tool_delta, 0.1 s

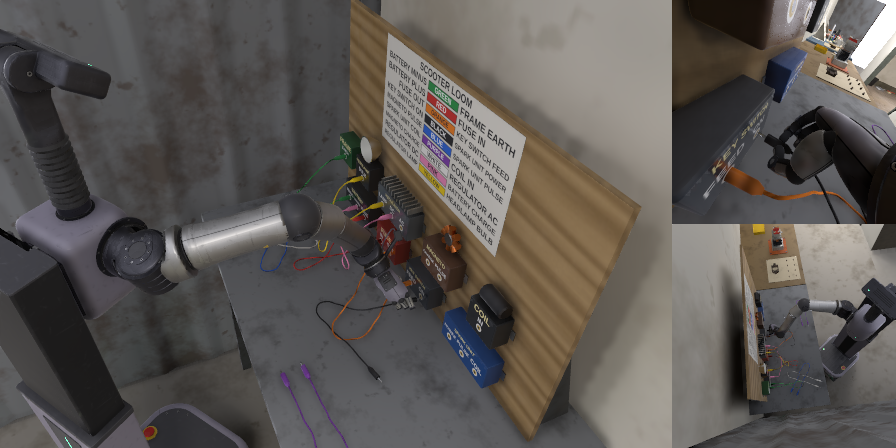R 177 993 875, 46 87 16, 33 0 -94, 2, tips 14 28 90, 15 48 92, 6 38 53, -8 36 47. Base. Camera 1062, 0 65 76, 100 0 0

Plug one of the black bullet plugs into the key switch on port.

R498501499500500499498t501507497i501493496m500500500r500500500 B500500500
